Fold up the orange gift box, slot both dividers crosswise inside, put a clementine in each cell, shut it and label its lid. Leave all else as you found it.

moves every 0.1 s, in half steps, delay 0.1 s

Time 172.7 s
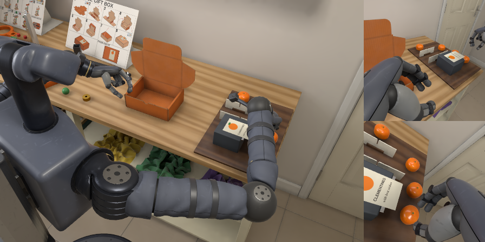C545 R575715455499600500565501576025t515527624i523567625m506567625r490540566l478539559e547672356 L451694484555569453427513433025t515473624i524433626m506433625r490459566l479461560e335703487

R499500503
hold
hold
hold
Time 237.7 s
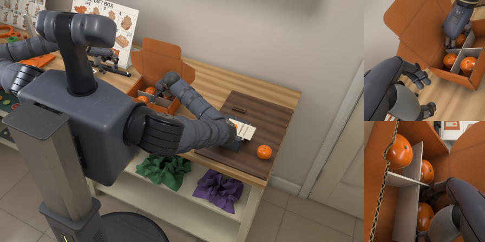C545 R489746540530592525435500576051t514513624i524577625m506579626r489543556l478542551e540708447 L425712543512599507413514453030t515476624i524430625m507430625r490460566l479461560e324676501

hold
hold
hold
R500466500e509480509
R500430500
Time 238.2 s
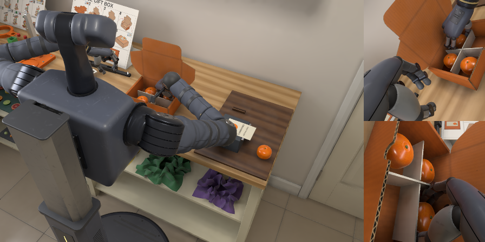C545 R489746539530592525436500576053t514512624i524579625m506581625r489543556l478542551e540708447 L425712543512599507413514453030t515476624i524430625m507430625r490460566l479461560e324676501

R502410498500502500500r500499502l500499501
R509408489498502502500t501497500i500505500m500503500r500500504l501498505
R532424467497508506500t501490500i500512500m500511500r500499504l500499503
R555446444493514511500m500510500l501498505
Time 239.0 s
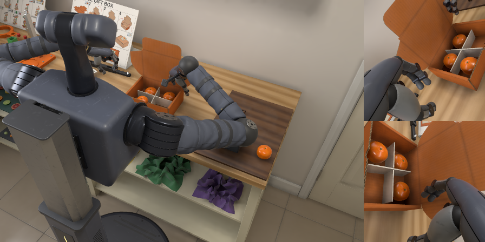C545 R506719522523596517447497585074t515502624i524591625m506592625r490540564l478540557e554698438 L426712543512599507413514453030t515476624i524430625m507430625r490460566l479461560e324676501

R579492431493514511500r500500502l501499502
R584498432493510509500r500501501
R584502434495510507500
R584502436495510507500e529460399
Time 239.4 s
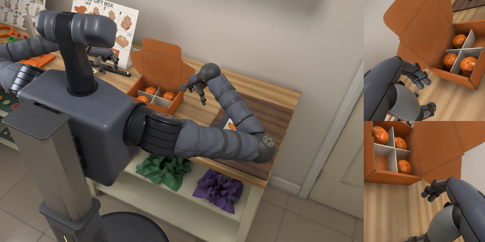C545 R523718507517598511455498589075t515502624i524591625m506592625r490540566l479539560e564694417 L426712543512599507413514453030t515476624i524430625m507430625r490460566l479461560e324676501

R584504436495508507500
R584504436497508506500
R584504436497510508500
R584504436495510509500
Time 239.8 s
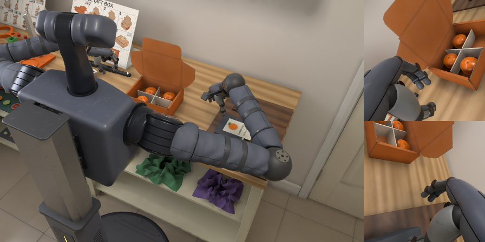C545 R542719492512599508462498592075t515502624i524591625m506592625r490540566l479539560e569684394 L425712543512599507413514453030t515476624i524430625m507430625r490460566l479461560e324676501

R584504438495508507500
R584504438497508506500
R584504436497508506500
R584504436495510507500
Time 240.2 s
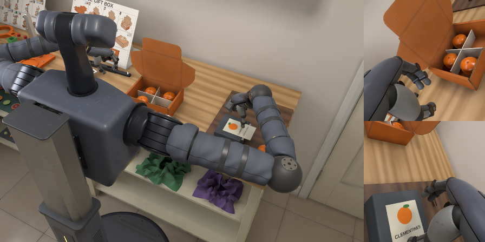C545 R560720478507600504468498595075t515502624i524591625m506592625r490540566l479539560e568672376 L426712543512599507413514453030t515476624i524430625m507430625r490460566l479461560e324676501

R584504436495510507500
R582508436497508506500
R575524443497508506500
R560538453497506505500
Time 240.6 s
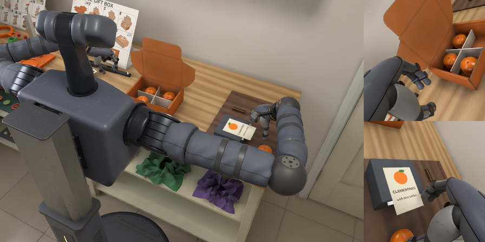C545 R579721464502600501475499597075t515502624i524591625m506592625r490540566l479539560e564660367 L425712543512599507413514453030t515476624i524430625m507430625r490460566l479461560e324676501

R533528473
hold
R500500500
hold
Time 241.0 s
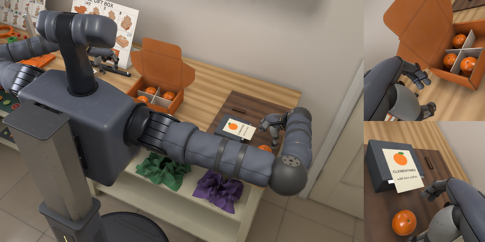C545 R585726459500600500477500597075t515502624i524591625m506592625r490540566l479539560e564658365 L426712543512599507413514453030t515476624i524430625m507430625r490460566l479461560e324676501

R500506500
R500536500
R502566500
R502566500
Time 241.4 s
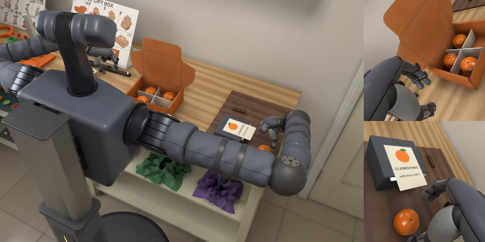C545 R585731459500600500477500597075t515502624i524591625m506592625r490540566l479539560e564659366 L425712543512599507413514453030t515476624i524430625m507430625r490460566l479461560e324676501

R502550500
R500542500
R500536500
R498522500
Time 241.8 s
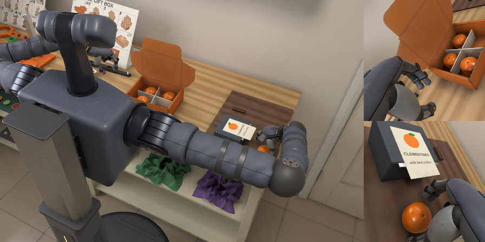C545 R585743459500600500477500597075t515502624i524591625m506592625r490540566l479539560e565664368 L425712543512599507413514453030t515476624i524430625m507430625r490460566l479461560e324676501

hold
R502500500
hold
Rt500505500i500494500m500496500
Ri500493500m500495500
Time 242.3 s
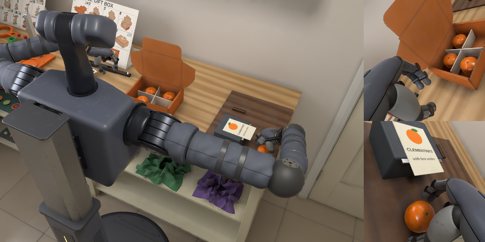C545 R585745459500600500477500597074t515502624i524591625m506592625r490540566l479539560e565666369 L425712543512599507413514453030t515476624i524430625m507430625r490460566l479461560e324676501

Rt500505500i500494500m500495500
Rt500505500i500494500m500495500
Rt500505500i500494500m500495500
Rt500505500i500494500m500495500
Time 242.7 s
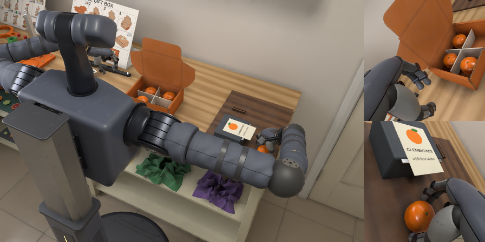C545 R585745459500600500477500597060t515509624i524582625m506585625r490540566l479539560e565666369 L426712543512599507413514453030t515476624i524430625m507430625r490460566l479461560e324676501

Rt500505500i500495500m500495500
Rt500504500i500495500m500495500
Rt500499500i499501500m500495500
Rm500495500
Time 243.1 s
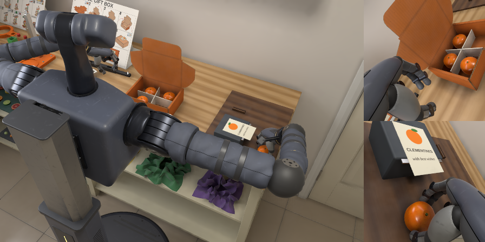C545 R585745459500600500477500597052t515511624i524578625m506578626r490540566l479539560e565666369 L426712543512599507413514453030t515476624i524430625m507430625r490460566l479461560e324676501

Rt500503500i499499500m500499500
Rt500509500i500496500m500499499r500500499l500500499
Rt501514499i500494500m500497499r500500497l500500497
Ri500494500m500495499
Rt501512498i499493499m500493498r500500497l501500497
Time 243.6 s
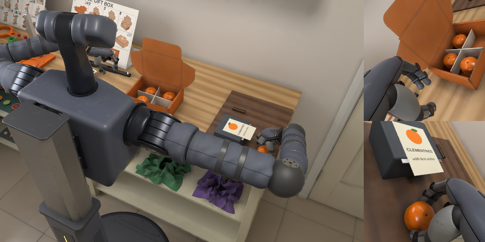C545 R585745459500600500477500597050t515513625i524578625m506578625r490540565l479539558e565666369 L426712543512599507413514453030t515476624i524430625m507430625r490460566l479461560e324676501

Ri499492499r500500497
Rr500500497l501501498
Rm500494499r500500497l500500498
hold
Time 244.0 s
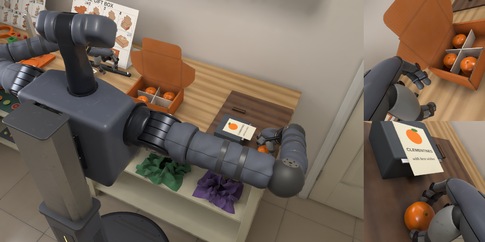C545 R585745459500600500477500597048t515513624i523576625m506577625r490540560l479540554e565666369 L426712543512599507413514453030t515476624i524430625m507430625r490460566l479461560e324676501

R498494500i500494499r500501497l500500498
R498472500
R500444500
R500420500t500512499r499501499l500501499
R495410505
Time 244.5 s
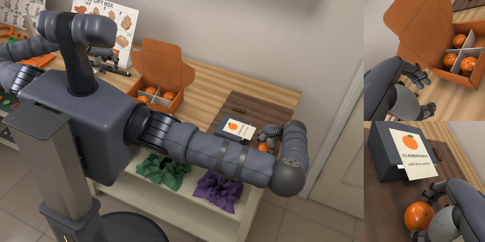C545 R585738459501600500477500597048t515513624i524576625m506577625r491541557l479540552e565663368 L426712543512599507413514453030t515476624i524430625m507430625r490460566l479461560e324676501

R471422522500498500500
R445442540500494500500t501512499r500502499l500501499
R429466554500492500500
R422486563500492500500
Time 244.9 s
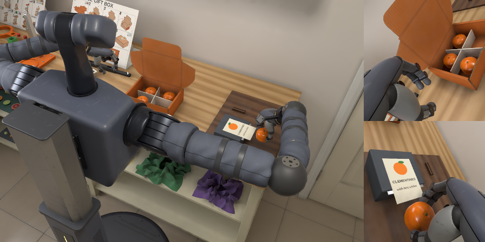C545 R579722463501600500475500597048t515513624i524576625m506577625r490542556l478541552e564660367 L425712543512599507413514453030t515476624i524430625m507430625r490460566l479461560e324676501

R416496566502492500500
R416496566502492500500e514556555
R416494564502490498500e513554563
R416494564502490498500e510552571
